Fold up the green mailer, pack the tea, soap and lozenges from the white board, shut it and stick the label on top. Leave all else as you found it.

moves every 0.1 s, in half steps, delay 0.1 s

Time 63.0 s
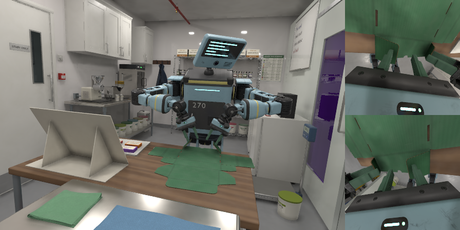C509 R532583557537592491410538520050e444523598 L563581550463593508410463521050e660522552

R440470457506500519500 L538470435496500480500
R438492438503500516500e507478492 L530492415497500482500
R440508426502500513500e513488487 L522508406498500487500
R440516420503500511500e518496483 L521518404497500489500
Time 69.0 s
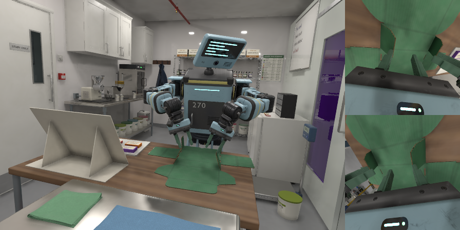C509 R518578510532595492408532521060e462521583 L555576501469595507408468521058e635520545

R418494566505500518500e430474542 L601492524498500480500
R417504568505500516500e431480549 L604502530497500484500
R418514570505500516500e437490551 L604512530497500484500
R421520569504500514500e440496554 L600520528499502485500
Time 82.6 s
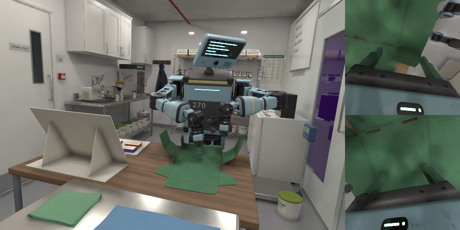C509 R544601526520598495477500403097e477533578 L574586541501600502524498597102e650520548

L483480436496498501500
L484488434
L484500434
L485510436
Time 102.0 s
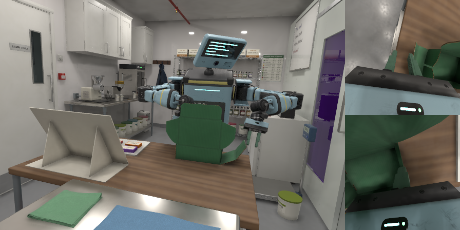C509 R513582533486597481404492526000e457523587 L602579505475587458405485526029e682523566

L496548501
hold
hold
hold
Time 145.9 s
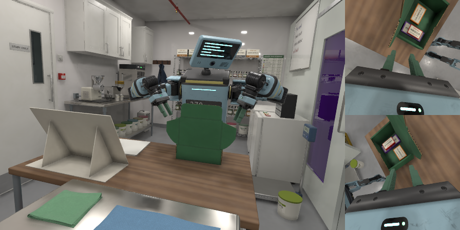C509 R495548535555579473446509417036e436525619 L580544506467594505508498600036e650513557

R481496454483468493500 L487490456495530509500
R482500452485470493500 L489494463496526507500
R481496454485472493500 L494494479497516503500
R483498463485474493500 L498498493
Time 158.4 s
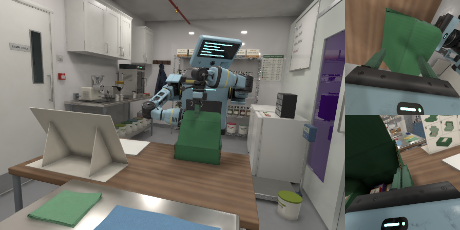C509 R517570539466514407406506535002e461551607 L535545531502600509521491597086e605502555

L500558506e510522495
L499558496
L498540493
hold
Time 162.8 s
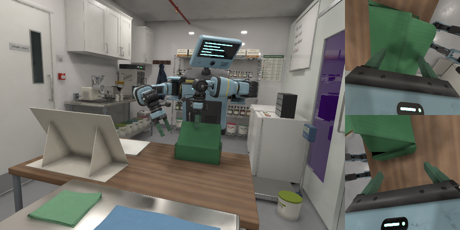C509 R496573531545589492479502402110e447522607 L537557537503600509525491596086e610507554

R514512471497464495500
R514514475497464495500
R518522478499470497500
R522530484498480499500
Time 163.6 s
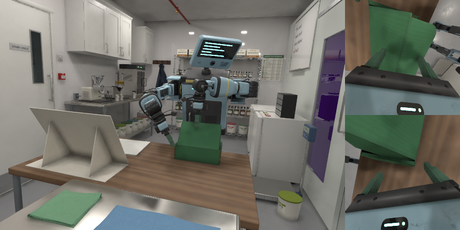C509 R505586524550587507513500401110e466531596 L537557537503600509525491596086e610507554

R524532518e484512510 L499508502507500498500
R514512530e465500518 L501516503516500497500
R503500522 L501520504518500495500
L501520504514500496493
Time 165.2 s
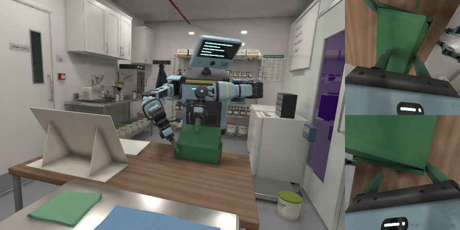C509 R509592529550587506513499401110e461532599 L537566537495598481525519595060e617508553

L500504494497502501493
L501508492496506501485
L499508489489506501500
L499508489486502504500
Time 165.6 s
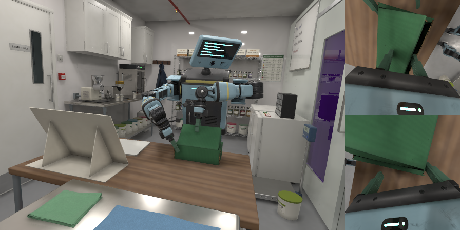C509 R509592529550587506513499401110e461532599 L537567536494598479528522594046e617508553

L499508491486500504497
L501510498489500503500
L501516503486500504500
L503520505484498505505
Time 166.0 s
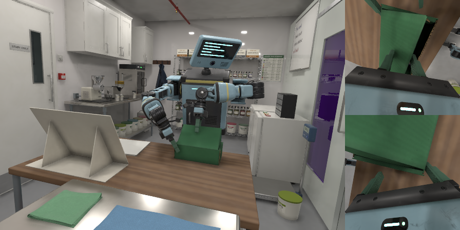C509 R509592529550587506513499401110e461532599 L537568535491595470528531591043e619509553

L503520505486498504500
L502520507489500503508e503500499
L501522509491500503500
L503522511496500501515
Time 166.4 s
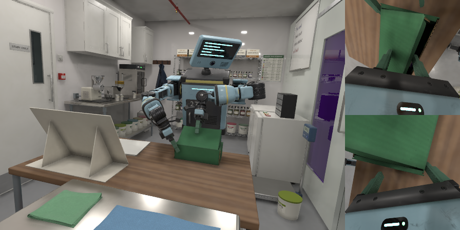C509 R509592529550587506513499401110e461532599 L538572537488591460526542587055e620509552

L505518516512500495500
L506512519526500492510
L505510518530500493500
L504508514527500494500
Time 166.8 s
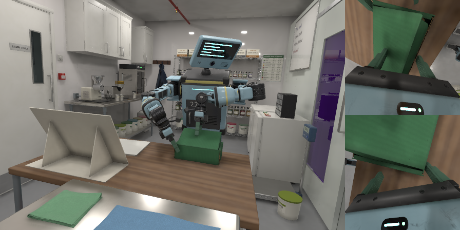C509 R509592529550587506513500401110e461532599 L539575540491595469527532591080e619511552

L505506512525500493500
L503506511525500493508
L504512514528500490500
L504516514533500490500
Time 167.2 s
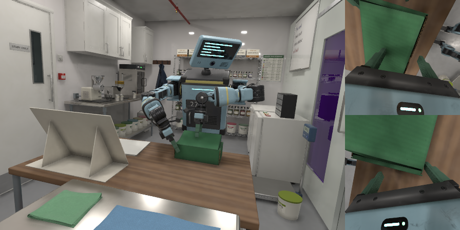C509 R509592529550587506513500401110e461532599 L539576542496599487528514595088e618513552

L503520511528500492500
L502520507518500495500
L501522504509500497500e491508501
L501520503
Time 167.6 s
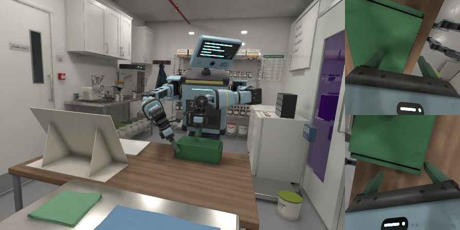C509 R509592529550587506513500401110e461532599 L540579544501600504528496596088e615516552

L501514503
hold
hold
hold
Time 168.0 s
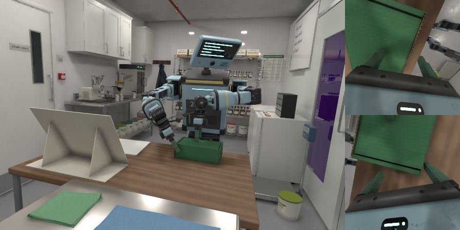C509 R509592529550587506513500401110e461532599 L540580544501600503528497596088e615516552

hold
R496498501500508500500 L501474503
R489490501500514500500 L504440501
R473462498500510500500 L512432502503492499500
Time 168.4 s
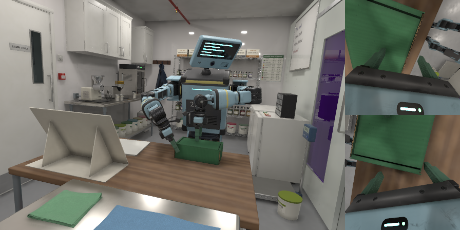C509 R508591529550587504508500400110e459532600 L540574544501600504528496596088e616514552

R459436495500504500460 L525450508503482499500
R446424497499500502460 L534470511500472500500
R436428504497500503460e462458521 L539482510500466500500e544482502
R421450523488506505460e431466549 L542486512500464500500
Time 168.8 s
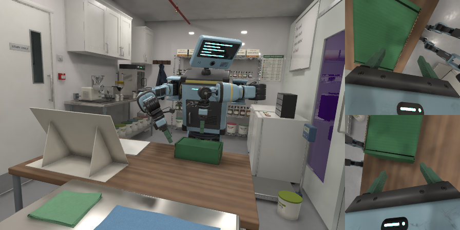C509 R497576529549587501506498400075e452524603 L547566546501600504509496599088e623509552

R410476538480510508469 L544488514501464498500
R403490546477512512500 L546488515499464497500
R405494547475512511500 L546490515498464499500
R407494548475510511500e431490597 L546490513500464500500
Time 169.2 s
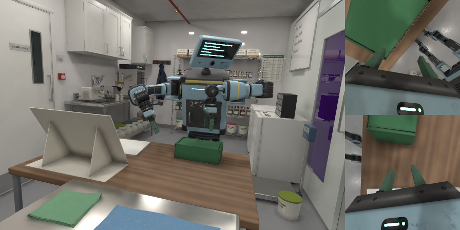C509 R477572538541589482498482402044e434522622 L557564549500600503482497598088e634507553

R407494548477510512500 L546490513501464498500
R407494548477512512500 L546488513501464498500
R404494549477512512500 L546488513498464499500
R406492549477510512500 L546488513498464499500
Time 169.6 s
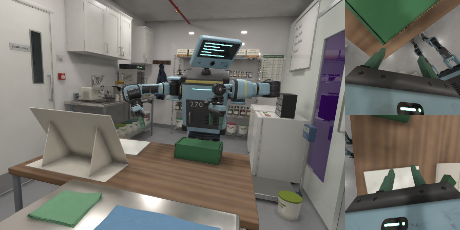C509 R456571549531588464492464407044e422520644 L567561552499600502455498589088e645505556

R406492549477510512500 L546490513501464498500e543486516
R404492549477512512500 L546490513501464498500
R404492549477512512500 L546488513500464500500
R404492549477512512500 L546490513500464500500
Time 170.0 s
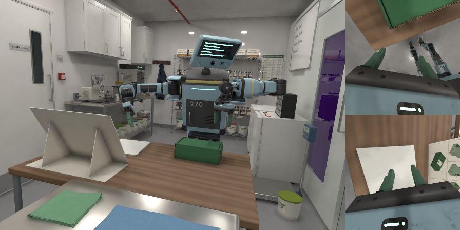C509 R435569560520582446489447416044e418519666 L577559555499600502432498574088e655503559

R406490549475512511500 L546488513499464497500
R406490549475510511500 L546488513499464497500
R404490549477510512500 L546490513500464500500
R402490550477512512500 L546490513500464500500
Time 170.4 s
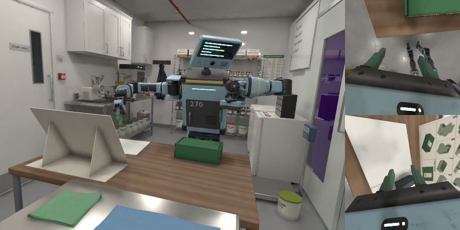C509 R414567571508572431488432428044e420516684 L588556557499600501415499552088e665503565

R404490549475512511500 L546488513499466497500
R406490549475512511500e513494557 L542490512499468497500
R408494550477512512500e514500547 L536492512501470498500e534494526
R429516536482508509500 L521494507500482500500
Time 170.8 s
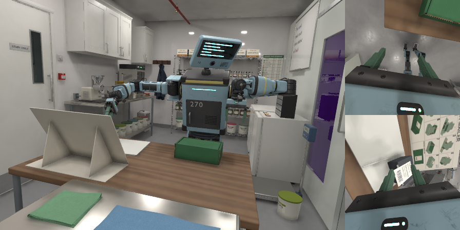C509 R394565582496559419488420442044e423515697 L597555560500600500404500529088e674502570

R450540519487506506500
R475566505
R491564495
R497540495 L500500500
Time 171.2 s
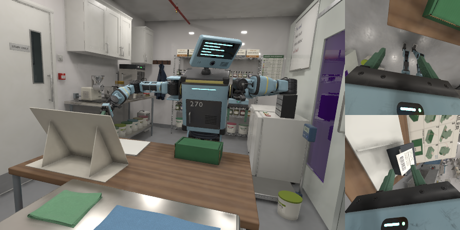C509 R387576584492554416489416447044e422517695 L598554560500600499404500527088e674502571

R500514500
hold
hold
hold
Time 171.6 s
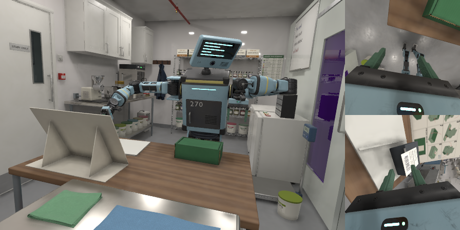C509 R387578584492554416489416447044e422517694 L598554560500600499404500527088e675502571

hold
R501500498
hold
R501500498
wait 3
R496506486
R492512472
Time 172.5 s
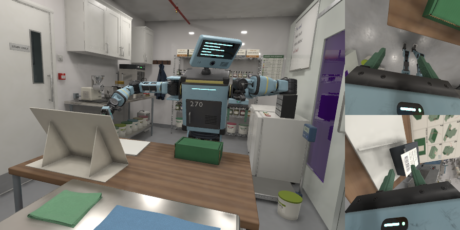C509 R387578583492554416489416447044e421517692 L598554560500600499404500527088e674502571

R492512466500498500500
R493510468
R494508473
R493506477
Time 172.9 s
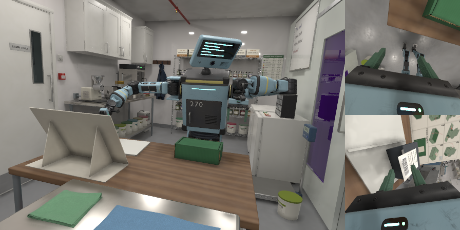C509 R385580576493554416490416446044e420518685 L598554560500600499404500527088e674502571

R497504484
hold
hold
R499498502500500500460
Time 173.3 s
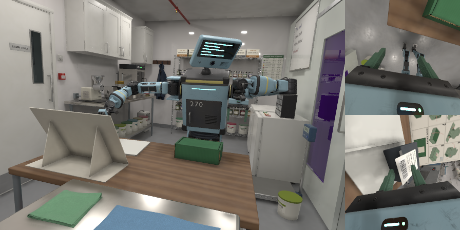C509 R385581574493554416489416446044e419519683 L598554560500600499404500527088e674502571

R498500499500500500460
R498500499500500500463
hold
hold
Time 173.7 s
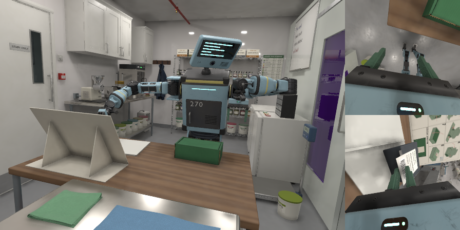C509 R385581574493554416490416447006e419518683 L598554560500600499404500527088e674502571

hold
hold
hold
hold
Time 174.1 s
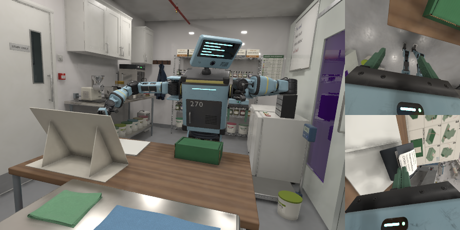C509 R385578573492552415490415449000e419518683 L598554560500600500404500527088e674502571

R501504504 L488502486499512502460
R501484503 L477508474496526505460
R501452504 L471510467495532509460
R502420507 L471510465494534511460
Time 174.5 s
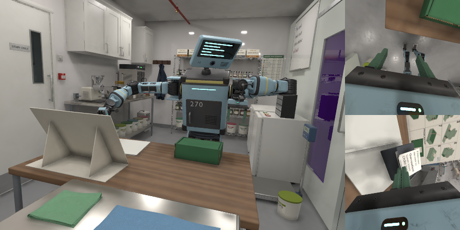C509 R385576573493554416490416447000e420518685 L595555557497600498408498539062e672503569

R512408508 L471512465492536510460
R526410504 L469512465492536510471
R555434493500502500500 L467512464495536509500
R582464480 L469512465495536509500
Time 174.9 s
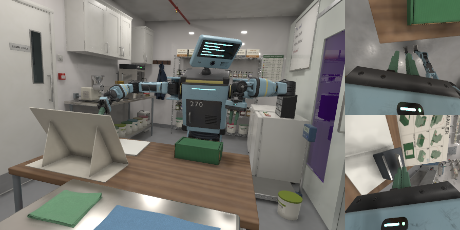C509 R389557574492554416489416447000e421516692 L588558549489599496422494562012e669506567

R597486473500502500500 L469512465492536510500
R602498470500502500500 L469512465492534510500e487508489
R604502471500502500500 L471512465493534508500e485506489
R602502470498504499500 L469512465495536509500e483510488
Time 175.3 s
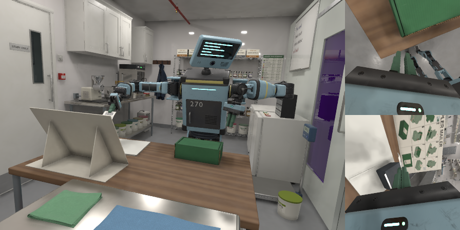C509 R411554569491554417489416447000e421516690 L581560541481598496442492581011e666508564

R602500470 L469510467494536511500e482510490
R602504470 L469512467492536510500
R604504471501502498500 L469512465492536510500
R604504471 L471514467495534509500
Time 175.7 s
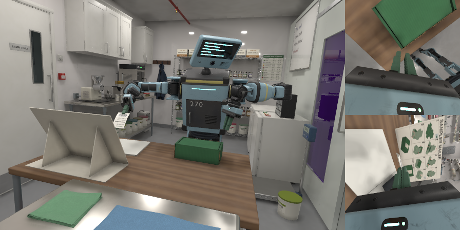C509 R433554562489554416488416447000e419516680 L574562534473596498468493594011e661511561

R602502470500504500500e494498420 L471512467495534509500
R602502470 L469510467492536510500
R602500472 L471512467492536510500
R602504472500502500500 L471512467492536510500
